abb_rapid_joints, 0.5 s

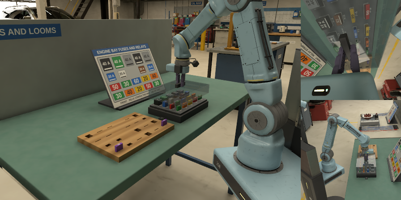R joints 58 14 -6 114 -15 61 -122, 245 -370 136, 0 -1 -100, -66 75 0, 14. Torso joints 481. Base. Camera 576 676 429, -16 -93 -33, -99 17 0
MoveAbsJ [58.5,13.8,-5.7,114.3,-15.0,60.5,-122.3], vmax, fine, tool0;
g_MoveTo 13.5;
Set_torso [480.9];
Set_base [0.0,0.0,0.0];

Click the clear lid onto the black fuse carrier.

MoveAbsJ [58.6,15.7,-5.7,116.7,-13.0,55.3,-121.0], vmax, fine, tool0;
g_MoveTo 7.0;
Set_base [-0.1,-0.2,0.0];
